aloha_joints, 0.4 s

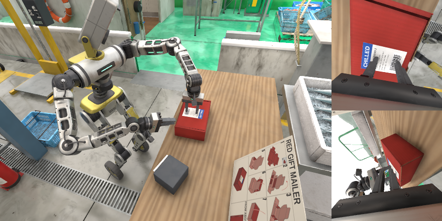R joints 47 35 -64 104 -137 22 113, 523 25 128, 57 78 -26, -29 -10 -95, 13. L joints 98 27 -110 68 -76 79 -32, 548 179 94, -3 -1 -100, -94 -34 3, 47. Torso joints 375. Base. Camera 901 -469 811, -46 55 -70, 80 60 -6
[1.711, 0.475, -1.921, 1.195, -1.319, 1.372, -0.559, 0.43, 0.826, 0.603, -1.119, 1.808, -2.386, 0.378, 1.981, 0.12, 0.375, 0.000, 0.000, 0.000]

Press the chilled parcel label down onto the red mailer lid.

[1.696, 0.470, -1.923, 1.183, -1.321, 1.363, -0.566, 0.43, 0.827, 0.602, -1.121, 1.805, -2.383, 0.376, 1.980, 0.12, 0.375, 0.000, 0.000, 0.000]
